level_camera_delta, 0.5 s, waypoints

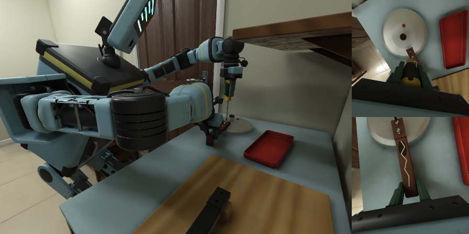R 147 306 617, 29 88 37, 79 0 -62, 32. L 248 150 745, -1 100 0, 24 0 -97, 33. Base. Camera 349, -1 33 94, 100 3 0

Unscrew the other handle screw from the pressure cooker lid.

R500500500500500500468 L500500500500630500467 B500500500
